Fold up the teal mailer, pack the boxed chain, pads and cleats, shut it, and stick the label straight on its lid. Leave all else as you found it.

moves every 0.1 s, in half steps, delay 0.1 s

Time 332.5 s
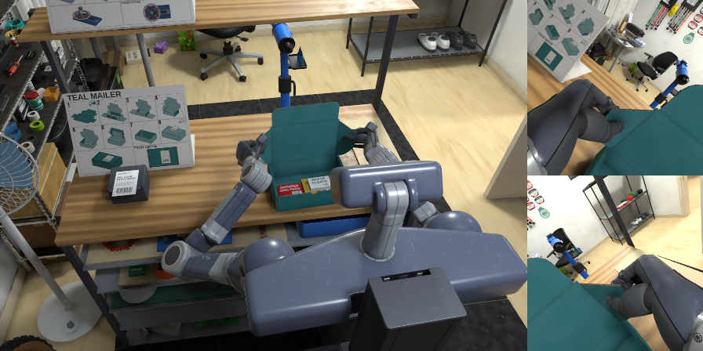C545 R566718516437542565571499570000t515539624i521552625m504553625r488554621l471555609e629753440 L493718505547542578586500449000t515462624i521449626m504447625r487445622l472448609e441738408

R495502491499530502500 L513504493498462499500e539478566
R494502492500530500500 L513504493498462499500e544474567
R497502495500524500500 L512504494498470499500e538480552
R500502497 L504504498498484499500
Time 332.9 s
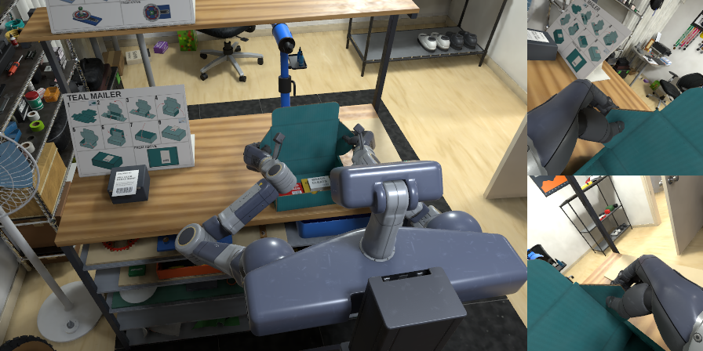C545 R565718514454542578586499551000t515538624i521551625m504553625r488554621l472555610e620749447 L495718503521542588597500476000t515462624i521449626m504447624r487445622l472448609e451734423

Ri499496498l501497499 L500504500
Lt502483494i499508497r501506497l502501500
hold
R499504494499500502500t501509497i500498499m500498499r500499500l501498499 L504506495500500500500t501491497i499504498m500502499r501503499l501501500
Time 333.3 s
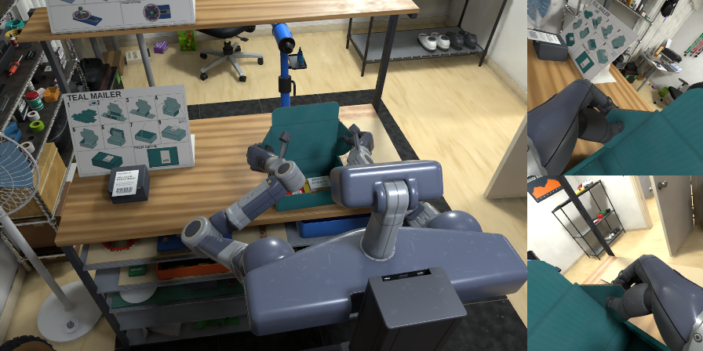C545 R565718514456542579587499549000t515538624i521551625m504553625r488554621l472556610e620749447 L496718503518542589598500480000t515462624i521449626m504447624r487445622l472448609e452734423

R493510484499496502500t500499500i501500500m500499500r500499500l500499500 L514512489500502500500t500499500i500501500m500501500r500500501l499500500
R488512477499494502500t500498500i500501500m500501500r500501500l500501500 L520514485500504500500t500502500i500499500m500498500r500498500l500498500
R484510479499494502500t500497500i500502500m500503500r500503500l500503500 L523510488498508499500t500503500i500498500m500497500r500498499l501498499
R480506484500492500500t500496500i500503500m500504500r500504500l500505500 L525506492498508499500t500505500i500497500m500496500r500496500l500496500
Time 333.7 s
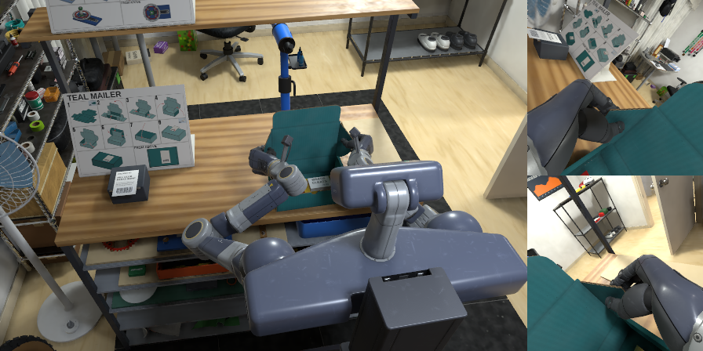C545 R563719511454542578586500551002t515537624i521554625m504554625r487555622l472556610e620751446 L498719500519542589598500479002t515463624i521448626m504445625r487443623l471447609e452735423

R480504484500492500500t500492500i500509500m500508500r500508500l500509500 L525504492500508500500t500508500i500489500m500492500r500492500l499488500
R480504484500492500500t500486500i500516499m500516500r500511500l500512500 L528504491500508500500t500515500i500478497m500485500r500487499l500481500
R478502482500492500500t500484500i500521498m500522499r500514500l500516500 L526504493500508500500t500516500i500476496m500486500r501484499l501480500
R479502485500492500500i499519498m500518498l500513500e494490511 L526502493500508500500t500511500i500478495m501489500e505490509
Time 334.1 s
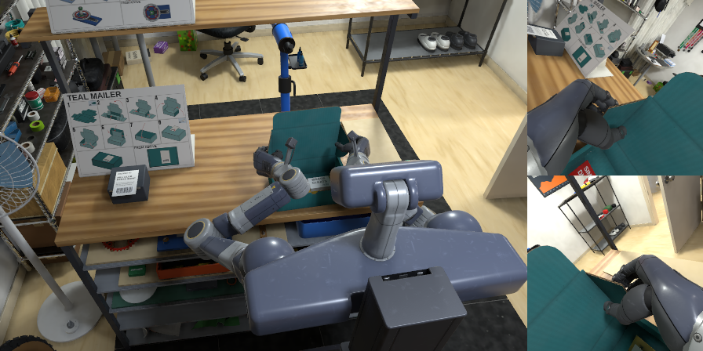C545 R560719508451542576584500554027t515526625i521569625m504568626r487566622l472568610e619751446 L503719499524542588597500474027t515475625i521432625m504432625r487433622l471432609e453736424

R479502488500492500500t500494500m500508499r500507499l500508499 L523502493500508500500i500490499m501491500r501493500l501492500
R480502489500492500500i500500501m500499500r500505499 L524502496500508500500i500502502m501494500r500496500l501497500
R478502490500492500500i500494501m500496501r500504499 L525502497500508500500i500507503
R478502492500494500500i501493501m500495501 L526502500500508500500m500501500
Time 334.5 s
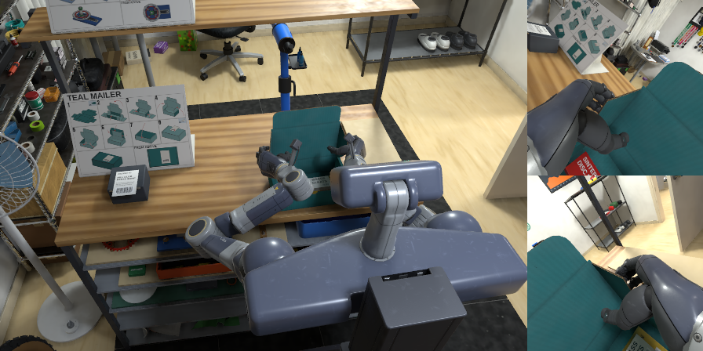C545 R555719505447542574581499559050t515517624i521583625m504581625r487578621l472578609e618751446 L507719498528542586595500469049t515482624i521418625m505419625r488421622l472421609e454735425

R478504495500494500500i500492501m500495501r500499500 L524502502500508500500i500507500m500502500r500501500
R478504495500492500500i500491500m500496500 L522502505500508500500i500508500m499504500r500502500
R478502495500492500500i500490500r500497501 L521502506500508500500i500508500
R480502499500492500500i500489500m500500499 L521502506500508500500i500509499
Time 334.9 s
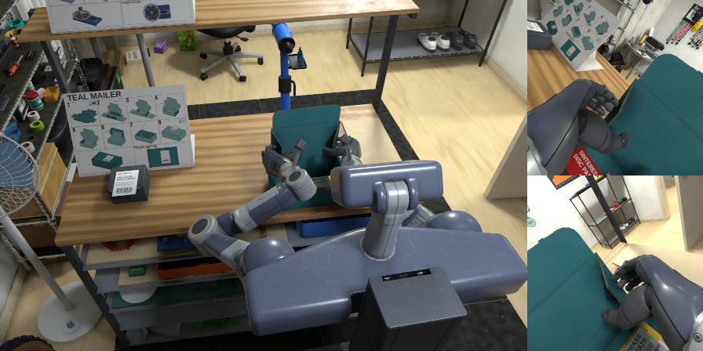C545 R550719504443542571578499563045t515517625i521579626m504575626r487577621l472579609e615751447 L512719499532542585593500464046t515483624i521420626m504423625r488423622l473421609e456736426

R483502505500492500500i500491499m500501500 L518502507500508500500i500508499m500501500
R504502498500492500500 L498502496500508500500i500507499e486494491
R537500483500492500500m500501500e538506485 L470502473500508500500e461502466
R558500467500492500500i500499500e550514474 L455502451500508500500e452510448
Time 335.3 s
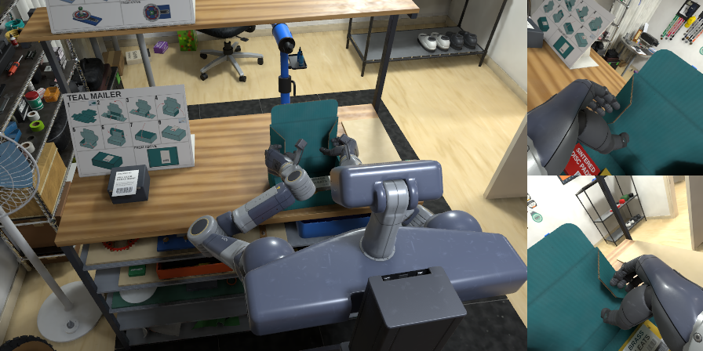C545 R550719504440543568575500566041t515517625i521571625m504576625r487576622l472579609e616751447 L512719499536542583592500460042t515483624i521427625m504424625r488423622l473421609e455736426

R559500456500494500500i500501500e545520467 L458502440500508500500i500501500e456514446
R554502449500494500500i500502500e536520465 L465500435500506500500i500499500e465514448
R551502446i500503500e533518465 L469502434500504500500i500498500e469514449
R539494465498490496500i500504500 L471500450499510507500i500496500
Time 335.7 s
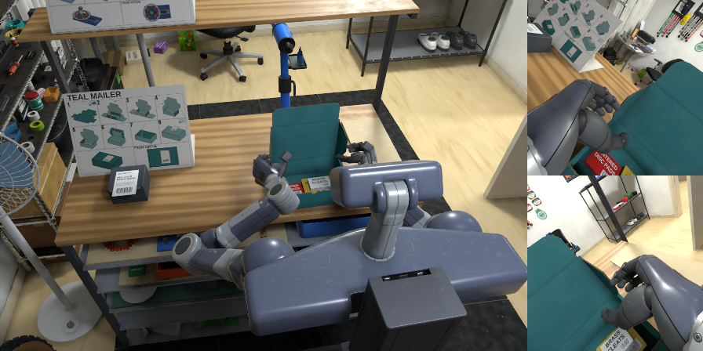C545 R562719494437542565571500570042t515517625i521572625m504576625r487576622l472579609e626756439 L504719485541542581589500455042t515483624i521428625m504424625r488423622l473421609e446739413

R518476494497478487500 L472492480497520516500
R504464514497470482500 L474488500498526522500
R502460520498468480500 L477486507498530524500
R503458518498468480500 L477486507500530526500e462466448
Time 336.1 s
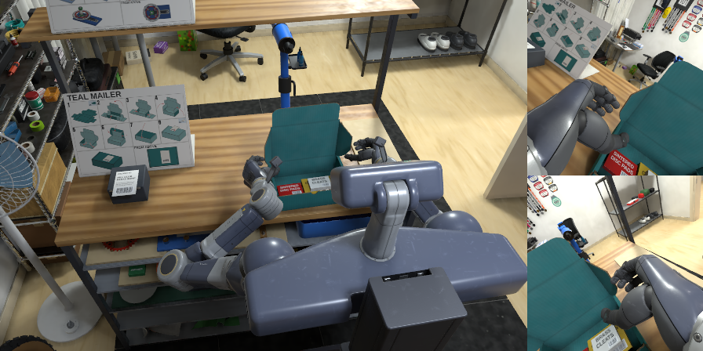C545 R566713493431550553558495581044t515517625i521576625m504576625r487576622l472579609e632753438 L498717481547548574581510442043t515482624i521424625m504424625r488423622l473421609e438739400

R502458517498468480500 L476484504501530524500e464460450
R500458516497468482500 L476484504499530523500
R499460517497468482500 L475486505498528524500
R500460518498468480500e517436527 L477486507500528526500
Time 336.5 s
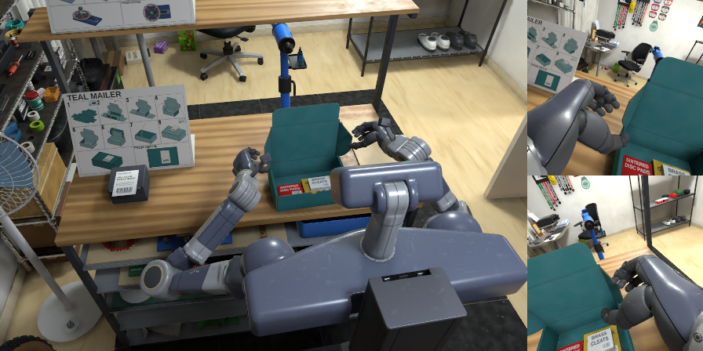C545 R566704497429562534536490593044t515517625i521576625m504576625r487576622l472579609e638742444 L493714483553558562562523425043t515482624i521424625m504424625r488423622l473421609e431733389

R500460518498468480500e513432526 L478486505500530526500
R499458517497468482500 L479484504500530526500
R497458516497468482500 L479486504499530523500
R498460519498468480500 L478486505499530523500
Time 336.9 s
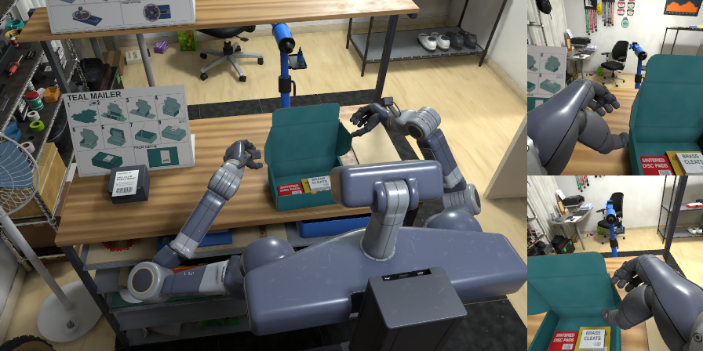C545 R566694501434574513507489599044t515517625i521576625m504576625r487576622l472579609e640726451 L488710484553570548536533413043t515482624i521424625m504424625r488423622l473421609e426722381

R494460521498468480500 L478486505500528526500
R476462532499474486500 L481486505500530526500
R451470551500482490500 L482486503498530524500
R431480563499490494500 L481486505498530524500
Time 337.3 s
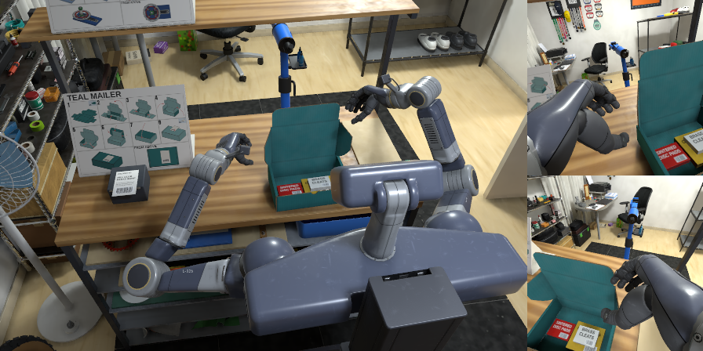C545 R562687507441581500487491599044t515517625i521576625m504576625r487576622l472579609e636715456 L483708485549578537512536408043t515482624i521424625m504424625r488423622l473421609e425717382

R424484565 L478486505500530526500
R441490550e451460519 L481486505501530524500
R474498523 L482486503500530526500
L483484502500530526500
